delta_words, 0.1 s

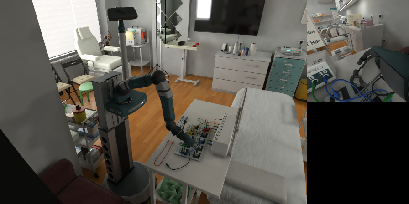R 288 958 1054, 72 67 17, 24 0 -97, 11, tips 18 28 107, 18 66 108, 6 43 75. Base. Camera 1915, -1 49 87, 100 3 0

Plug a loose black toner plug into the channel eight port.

R left 5 up 18 near 21 cw 2t500500500i500499500m500500500 B500500500
